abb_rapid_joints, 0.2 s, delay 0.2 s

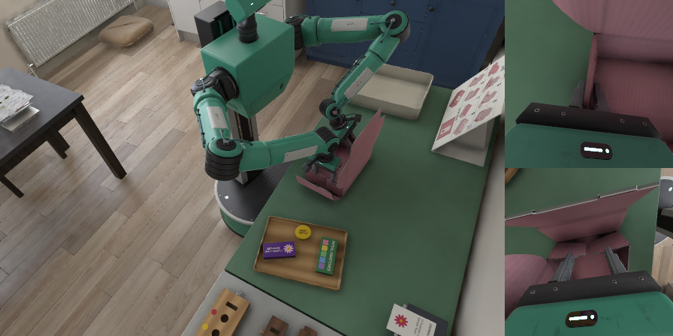R joints 105 35 -116 114 -84 65 -20, 510 -124 81, -1 8 -100, -100 -7 0, 61. L joints 103 21 -128 126 52 -77 118, 495 110 30, 52 17 -84, 8 -99 -15, 18. Torso joints 580. Base. Camera 945 -817 1135, -49 40 -77, 72 68 -11
T_ROB_R: MoveAbsJ [104.9,35.5,-116.1,113.6,-83.9,65.2,-20.4], vmax, fine, tool0;
T_ROB_R: g_MoveTo 60.5;
T_ROB_L: MoveAbsJ [103.2,20.7,-128.0,126.3,51.9,-77.0,118.0], vmax, fine, tool0;
T_ROB_L: g_MoveTo 18.1;
Set_torso [580.1];
Set_base [0.0,0.0,0.0];

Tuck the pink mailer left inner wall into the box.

T_ROB_R: MoveAbsJ [104.3,35.2,-116.6,113.2,-84.1,65.2,-20.5], vmax, fine, tool0;
T_ROB_R: g_MoveTo 62.2;
T_ROB_L: MoveAbsJ [100.7,21.5,-127.4,125.1,51.3,-78.4,116.4], vmax, fine, tool0;
T_ROB_L: g_MoveTo 16.2;
Set_torso [578.1];
Set_base [-0.1,0.3,0.0];
